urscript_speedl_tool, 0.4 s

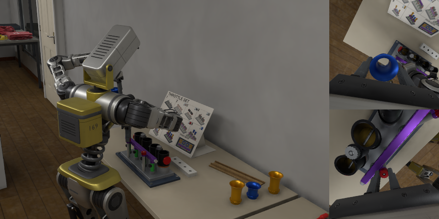R -174 793 1817, 0 100 -1, -12 -1 -99, 22. L -254 580 1966, 12 98 13, 76 0 -65, 65. Base. Camera 931, 1 33 95, 100 -2 0

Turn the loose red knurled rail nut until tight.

speedl(in_tool([0.001, 0.001, 0.000, 0.00, 0.01, -1.02]), a=5) # right
rq_move(178) # right
speedl(in_tool([0.000, 0.000, 0.000, 0.00, 0.00, 0.00]), a=5) # left
rq_move(126) # left
set_base([0.000, 0.000, 0.000])
